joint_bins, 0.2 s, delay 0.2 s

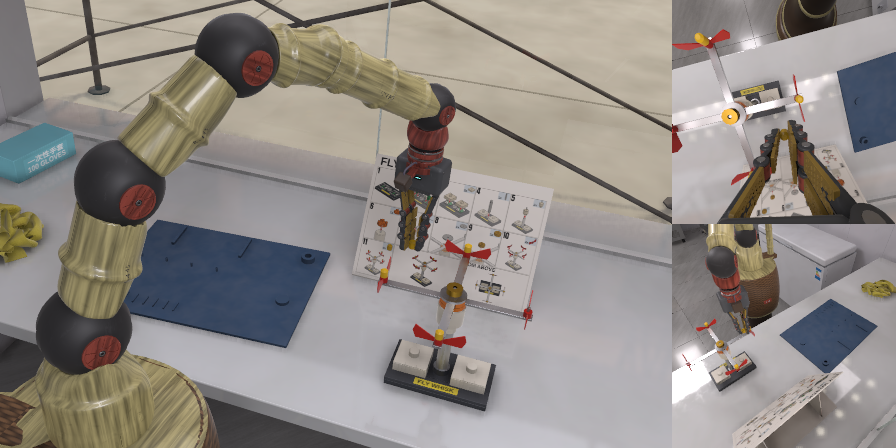R joints 31 20 21 78 1 61 -23, 583 -329 297, 0 1 -100, 15 99 1, 12. Torso joints 261. Base. Camera -560 -587 1094, 78 29 -55, 37 -93 4

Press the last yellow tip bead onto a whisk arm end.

141 140 121 112 129 138 107 13 128 128 128 128
